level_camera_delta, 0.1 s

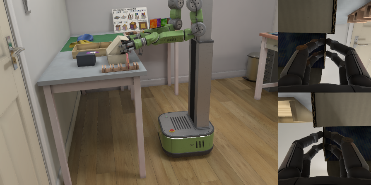R -184 353 1933, -97 20 -17, 17 1 -99, 0, tips 18 -10 144, 18 5 145, -18 6 144, -18 -8 146. L -148 351 1719, -97 19 -15, 15 -1 -99, 0, tips 18 9 146, 18 -5 146, -18 -6 146, -18 8 146. Base. Camera 1357, -2 38 93, 100 6 0

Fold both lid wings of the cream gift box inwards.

R499499500501500500500t500508496i500483491m500486493r500518490 L501501499500500500500t500496498i500505498m500506498r500495498 B500500500
